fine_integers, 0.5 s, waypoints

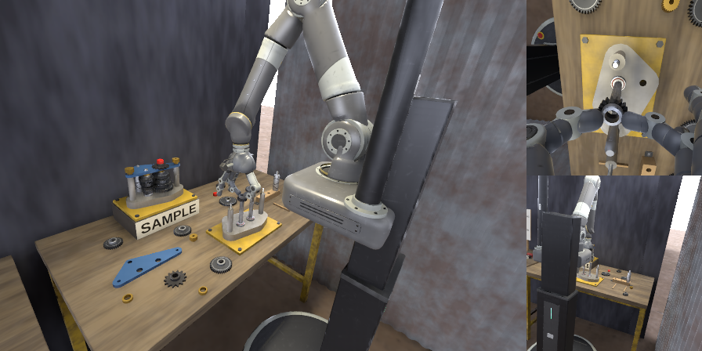R 392 63 171, -9 -1 -100, 100 1 -9, 20, tips 0 -25 158, 30 95 176, 0 18 160, -30 95 177. Base. Camera -159 665 589, 56 -74 -37, -77 -63 9
39215,6259,17086,-21646,-21961,1156,1986,0,-2469,15805,3034,9508,17642,0,1846,15951,-3034,9454,17671,0,0,0

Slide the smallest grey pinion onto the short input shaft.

39167,6178,12001,-21647,-21987,1136,490,0,-1169,15105,3034,9499,17649,0,64,15006,-3034,9445,17678,0,-1,-2
